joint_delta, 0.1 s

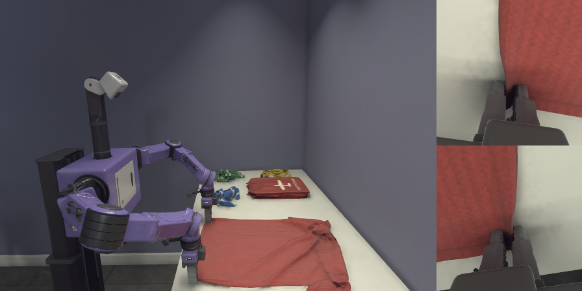R joints 106 56 55 125 -72 -78 91, 398 -195 814, 0 3 -100, -4 -100 -3, 12. L joints 91 64 72 119 -72 -88 77, 424 239 814, 0 -2 -100, -8 -100 2, 13. Torso joints 704. Base. Camera 528 -1052 1456, -3 98 -21, 100 3 -3

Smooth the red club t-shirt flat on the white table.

R496489502493505505500496 L499490498500498502509495 B500500500
